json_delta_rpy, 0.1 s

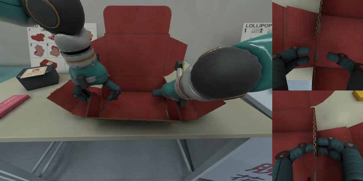R 481 -117 22, 70 2 -71, 0 -100 -2, 0, tips 0 -10 128, 12 5 130, -12 5 131. L 434 116 40, 24 -1 -97, 0 -100 1, 36, tips 0 29 131, 12 -23 131, -12 -25 131. Base. Head 0 35. Camera 196 0 244, 82 0 -57, 0 -100 0

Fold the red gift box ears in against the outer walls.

{"left": {"position": {"x": 1.3, "y": 1.9, "z": 14.1}, "rotation": {"roll": -0.3, "pitch": 0.2, "yaw": 0.0}, "grip": 0.41}}
